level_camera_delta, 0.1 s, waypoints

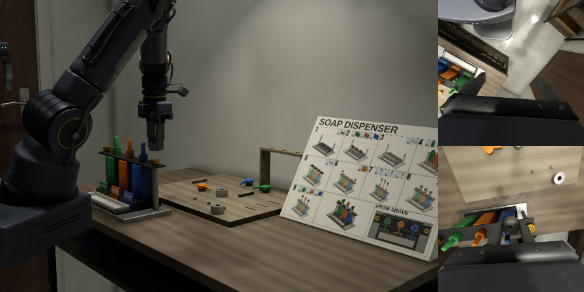R -175 225 1403, 0 100 1, 59 0 -81, 35. L -641 68 1445, 0 100 0, -93 0 37, 110. Base. Camera 1192, 0 16 99, 100 0 0

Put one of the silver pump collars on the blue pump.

R483481495499496500495 L500500500500500500500 B500500500
